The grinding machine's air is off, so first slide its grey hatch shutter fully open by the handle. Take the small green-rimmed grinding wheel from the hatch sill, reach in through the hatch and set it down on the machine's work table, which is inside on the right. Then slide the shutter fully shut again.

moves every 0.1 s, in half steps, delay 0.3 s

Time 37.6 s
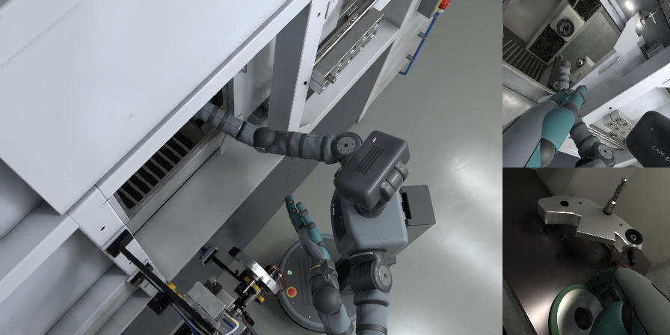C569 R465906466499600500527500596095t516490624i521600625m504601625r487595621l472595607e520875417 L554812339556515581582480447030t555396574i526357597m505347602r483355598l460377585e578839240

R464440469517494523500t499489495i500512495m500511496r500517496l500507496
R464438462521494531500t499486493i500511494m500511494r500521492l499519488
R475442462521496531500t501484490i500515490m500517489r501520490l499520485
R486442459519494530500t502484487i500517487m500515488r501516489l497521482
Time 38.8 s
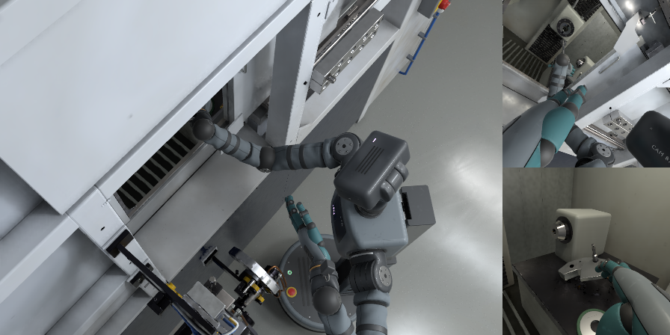C569 R455872447451582531523478595096t515464606i521630607m504630609r488630605l470623586e522885404 L554812339556515581582480447030t555396574i526357597m505347602r483355598l460377585e578839240

R526448448519496530500e511518493
R534450450517496531500
R540450452517494531500
R547448455517496531500
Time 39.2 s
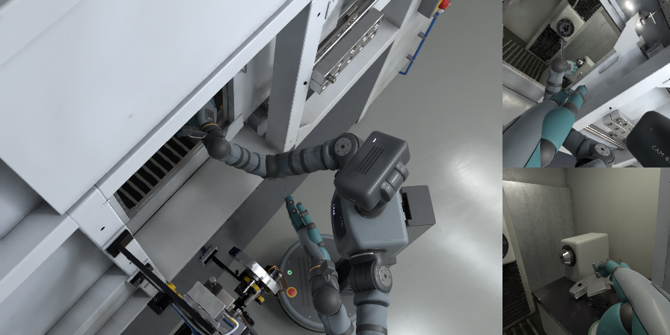C569 R458859435433563540526469592096t515464606i521630607m504631609r488630605l470624585e525890400 L554812339556515581582480447030t555396574i526357597m505347602r483355598l460377585e578839240

R555448458516498533500
R564446461514498534500
R571444465509500535500
R576440475505502534500e497494497
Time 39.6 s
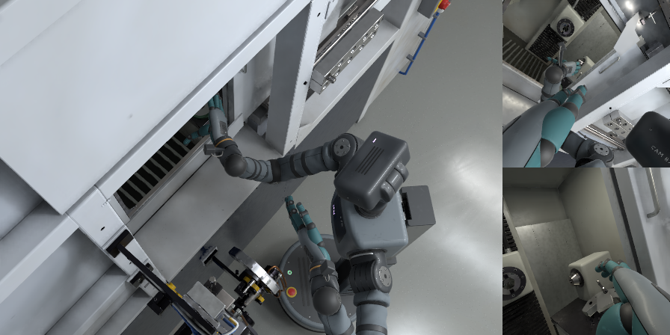C569 R466847424419539544531464588096t515464606i521630607m504631609r488630605l470624585e528895398 L554812339556515581582480447030t555396574i526357597m505347602r483355598l460377585e578839240

R579438487500502532500e489484496
R579432504491502531500e479472488
R576430520486500527500e469456481
R570428530480498523500e460438476
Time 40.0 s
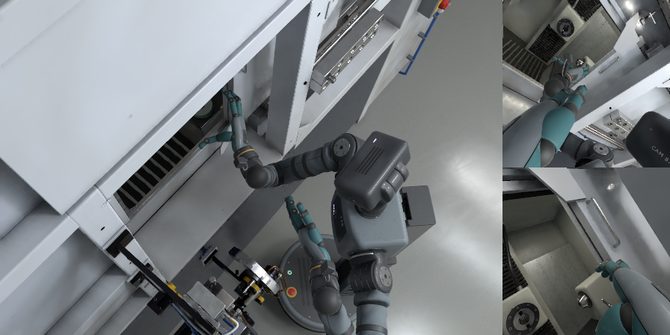C569 R481834415412514546540466585096t515464606i521630607m504631609r488630605l470624585e529896397 L555812339556515581582480447030t555396574i526357597m505347602r483355598l460377585e578839240

R561428538475496519500e457418472
R540434543476492513500e462412481
R521446543480492508500e470418500
R509468530488496504500e483452507
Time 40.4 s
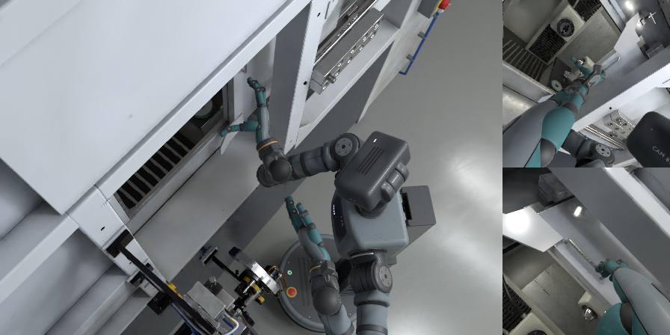C569 R497818418411500545545484588096t515464606i521630607m504631609r488630605l470624585e523887393 L554812339556515581582480447030t555396574i526357597m505347602r483355598l460377585e578839240

Re496484507
hold
hold
R486500510499498502500
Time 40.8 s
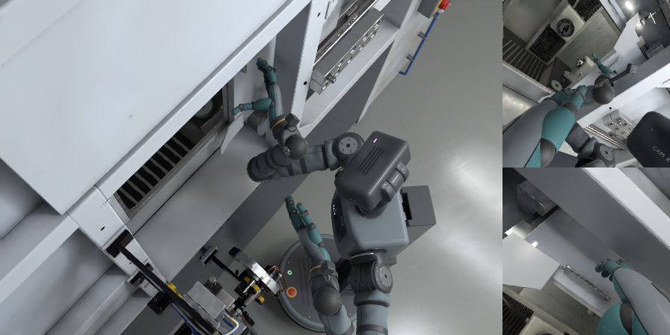C569 R502806425409500541541500591096t515464606i521630607m504631609r488630605l470624585e516870391 L554812339556514581582480447030t555396574i526357597m505347602r483355598l460377585e578839240

R471498517499496502500
R470500519500496500500
R477502517500496500500
R487500508
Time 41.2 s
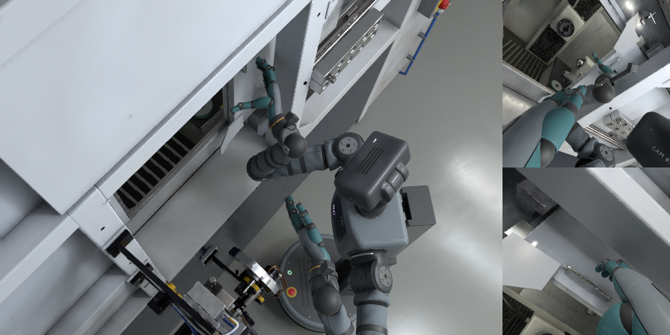C569 R501806426408499540540500592096t515464606i521630607m504631609r488630605l470624585e516870392 L554812339556515581582480447030t555396574i526357597m505347602r483355598l460377585e578839240

R494498498
R493498489500498500500
R489500482500494500500
R482500473500492500500
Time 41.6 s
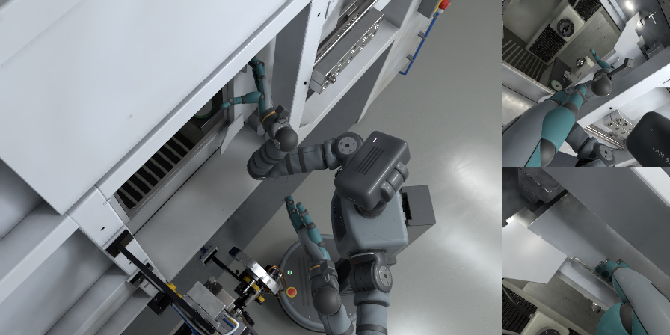C569 R495806429407500538538500593096t515464606i521630607m504631609r488630605l470624585e516872393 L554812339556515581582480447030t555396574i526357597m505347602r483355598l460377585e578839240

R474500459501490498500e502502488
R465500443501486498500i499494505m499495502e501502492
R453500427503482499500i499491506m499493503r499494505e500498494
R445500413503480499500i499489508m499491504r499492506e499496496
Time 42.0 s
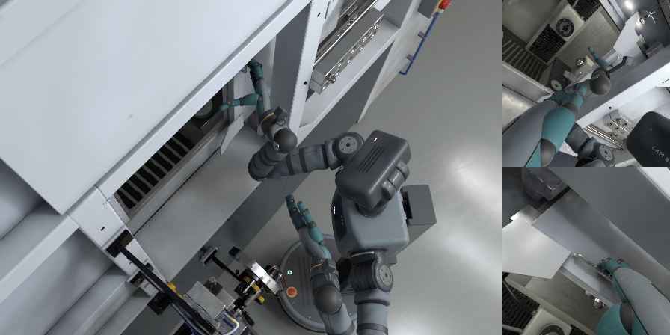C569 R493806427407499536536501593096t515464606i522635603m504634606r488634602l470624585e517872392 L555811340556515581582480447030t555396574i526357597m505347602r483355598l460377585e578839240

R440500405501478498500i499487509m500489505r500490507e499494491
R439500401501476498500i500486510m500488506r500489507e498492493
R440502399503472499500i500485510m500488506r500489508e499492497
R440502399502472501500i500485510m500488506r500489507e497490501
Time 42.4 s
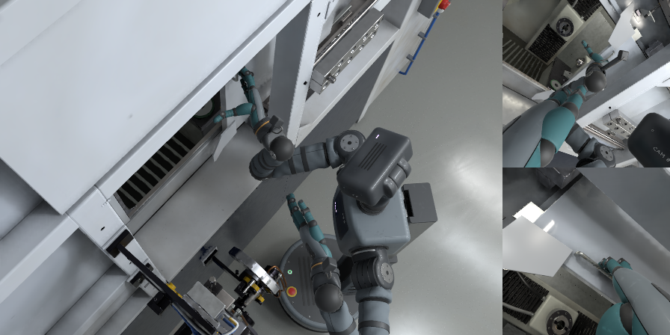C569 R487806417404499528528501596096t515464606i521637601m504636605r487636600l470624585e517872391 L555811340556515581582480447030t555396574i526357597m505347602r483355598l460377585e579839240

R439500401500472500500i500486509m500489505r500490507e496484499
R440500399501472498500e496482492
R438500396503470499500i500487508m500491504e496478494
R438500396503468499500e496480499
